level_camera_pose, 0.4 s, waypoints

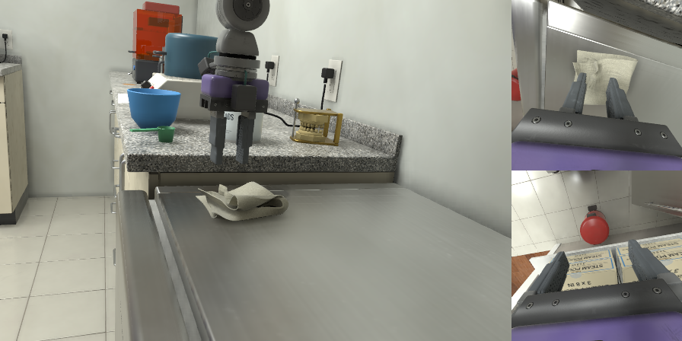R -382 11 98, 0 100 0, 94 0 34, 94. L -27 154 640, 0 100 0, 90 0 43, 34. Camera 1082, 3 26 96, 100 -10 0
R405503275500600500594500534094 L493538410500600500590500543034

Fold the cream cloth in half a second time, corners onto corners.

L500541399505600503585494552074
